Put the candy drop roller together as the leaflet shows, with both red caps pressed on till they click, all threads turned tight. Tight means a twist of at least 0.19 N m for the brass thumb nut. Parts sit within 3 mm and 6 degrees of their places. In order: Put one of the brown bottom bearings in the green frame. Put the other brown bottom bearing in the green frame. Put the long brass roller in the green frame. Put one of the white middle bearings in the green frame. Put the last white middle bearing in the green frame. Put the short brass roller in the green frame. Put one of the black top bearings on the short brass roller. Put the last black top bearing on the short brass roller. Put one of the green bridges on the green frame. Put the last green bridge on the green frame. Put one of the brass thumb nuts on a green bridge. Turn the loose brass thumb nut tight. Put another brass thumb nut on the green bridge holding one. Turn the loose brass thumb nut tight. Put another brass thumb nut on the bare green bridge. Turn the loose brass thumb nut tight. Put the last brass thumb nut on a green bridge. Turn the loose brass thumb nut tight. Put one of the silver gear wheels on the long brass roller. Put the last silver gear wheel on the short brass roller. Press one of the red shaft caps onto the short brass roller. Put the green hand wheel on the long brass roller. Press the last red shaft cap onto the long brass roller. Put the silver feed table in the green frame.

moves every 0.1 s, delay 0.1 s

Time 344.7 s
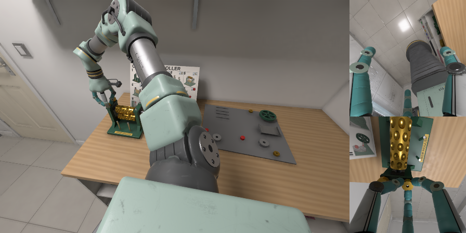C542 R414604389499600499435499424019t500483646i515509646m485509645e471514358 L394537245500600500518500598142t500582647i571459647m429459647e415497180 E420542

R501498499500580500500
R501498499499580500500
R501498499499580499500
R501498498499580500500
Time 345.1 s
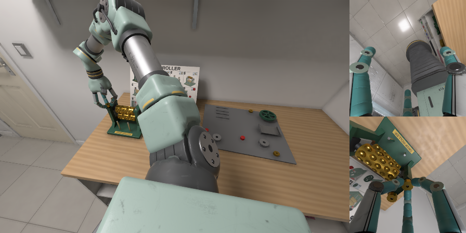C542 R414604389499600499400499502019t500482646i515509646m485509645e468511355 L394537245500600500518500598142t500582647i571459647m429459647e415497180 E420542

R501497498500576499500t500515493i483489490
R501497498500556500500
hold
R502497498500512500500
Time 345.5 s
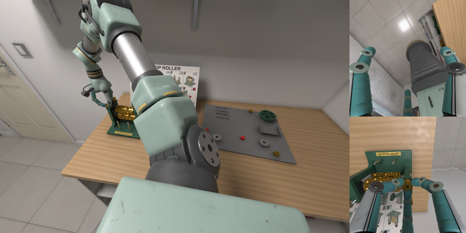C542 R414604389500600499430500571019t500482646i515508646m484508645e462508350 L394537245500600500518500598142t500582647i571459647m429459647e416497180 E420542

Rt500510495i489492494m510491494
hold
Rt500511495i488491493m511491494
Rt500506498i493496497m506495497
R501498498500498500500t500501500i499500500m501500500
R501498498500497500500t500499500i501501500m499501500
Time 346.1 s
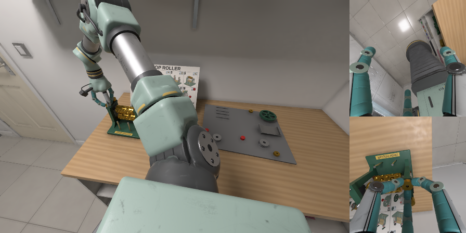C542 R414604389500600499434500575020t500482646i515509646m484509646e462508349 L394537245500600500518500598142t500582647i571459647m429459647e416497180 E420542

Rt500497500i502501500m498501500
R501498499500484501500t500496499i503501499m497501499
R501498499501462501500
R502498499501439501500t500499500
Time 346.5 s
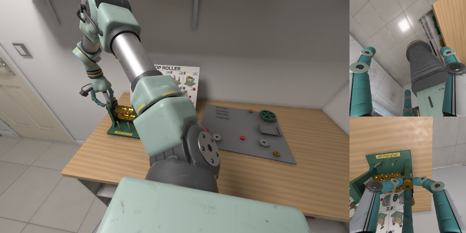C542 R414604389500600499431500572026t500479646i517510646m482510646e461508350 L394537245500600500518500598142t500582647i571459647m429459647e415497180 E420542

R502498498501426500500t500499501i502501501m499501501
R502499498500421500500t500499501i502501501m499501501
R501499498500420500500i502501501m499501501
R501499499500420501500t500499500
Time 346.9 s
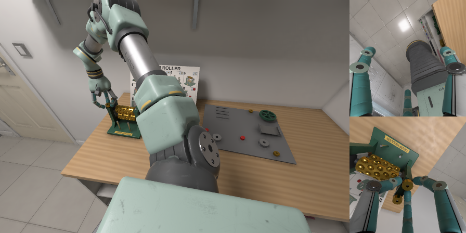C542 R414604389499600499400499508030t500477646i519511646m480511646e466510354 L394537245500600500518500598142t500582647i571459647m429459647e415497180 E420542

R501498499500420501500i501501500
R501498499501420501500
R501498499501420501500
R501498498501420501500
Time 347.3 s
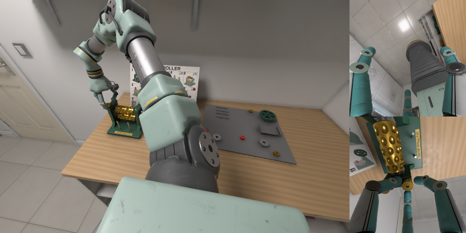C542 R414604389499600499431499427032t500476646i521512647m479512646e470513358 L394537245500600500518500598142t500582647i571459647m429459647e415497180 E420542

R501498498500420500500
R501498498500420500500
R501498499500420500500
R501498499500420501500
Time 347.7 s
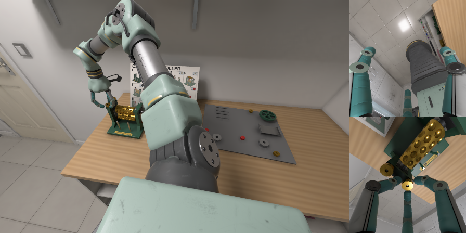C542 R414604389500600499513499401032t500476646i521512647m479512646e473516360 L394537245500600500518500598142t500582647i571459647m429459647e415497180 E420542

R502498498501420501500
R502498498501420501500
R502498498501420501500
R501498499500420500500e502511505
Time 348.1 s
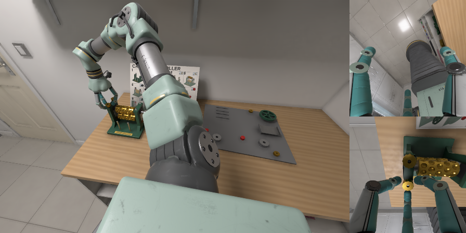C542 R414604389500600499585500447032t500476646i521512647m479512646e475518362 L394537245500600500518500598142t500582647i571459647m429459647e415497180 E420542

R501498498500420500500
R501499499500420500500
R501499499500420501500
R501498498500420501500
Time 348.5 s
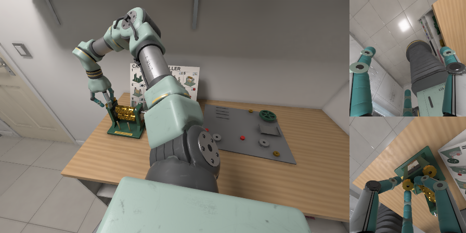C542 R414604389500600499594500533032t500476646i521512647m479512646e476521364 L394537245500600500518500598142t500582647i571459647m429459647e415497180 E420542

R502498498500420501500
R502498498500420501500
R501498498500420501500
R501498499500434501500t500508500i493496500m507496500
